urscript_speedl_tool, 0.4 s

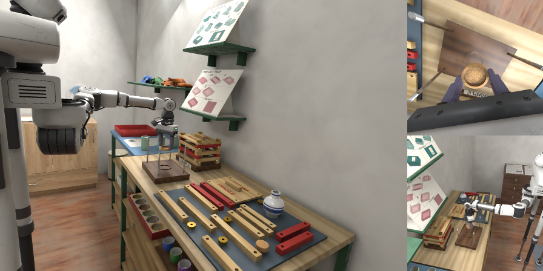R -173 335 1174, 0 100 0, -89 0 45, 57. Base. Camera 490, 2 21 98, 100 -9 0

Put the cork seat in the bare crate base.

speedl(in_tool([0.000, -0.001, 0.179, 0.00, 0.00, 0.00]), a=5)
rq_move(148)
set_base([0.000, 0.000, 0.000])
